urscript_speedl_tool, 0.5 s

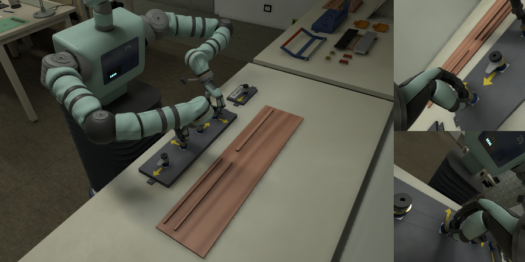R -83 739 835, 0 100 1, -55 -1 83, 23, tips 13 21 104, 20 57 105, 5 56 106. L 36 739 1008, -1 100 0, -76 -1 65, 23, tips 13 -22 104, 20 -58 105, 6 -58 105. Base. Camera 795, -3 65 76, 100 5 0

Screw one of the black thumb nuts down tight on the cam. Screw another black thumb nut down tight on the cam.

speedl(in_tool([0.001, 0.001, 0.004, 0.00, 0.00, 0.25]), a=5) # right
rq_move(247) # right
set_thumb([0.002, 0.026, -0.006]) # right
set_index([-0.003, -0.012, -0.004]) # right
set_middle([0.000, -0.010, -0.005]) # right
speedl(in_tool([0.000, 0.001, 0.005, 0.01, 0.00, 0.24]), a=5) # left
rq_move(189) # left
set_thumb([0.000, -0.002, 0.000]) # left
set_index([0.000, 0.000, 0.001]) # left
set_middle([-0.001, 0.003, -0.001]) # left
set_base([0.000, 0.000, 0.000])
